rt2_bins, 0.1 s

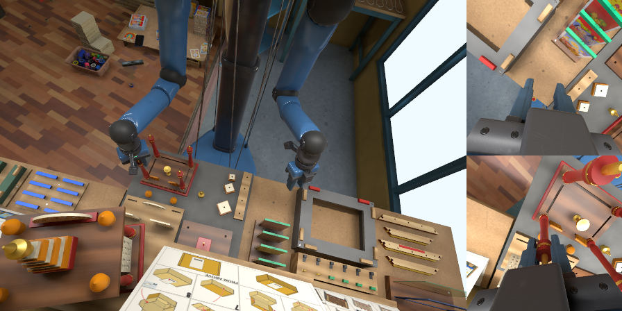R 451 -263 969, 0 0 -100, -62 79 0, 23. L 403 323 1034, 22 13 -97, 50 -86 0, 35. Base. Camera 764 65 1822, -47 1 -89, -22 97 13

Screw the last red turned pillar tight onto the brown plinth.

0 128 128 128 128 128 128 155 128 128 128 128 128 128 161 128 128 128
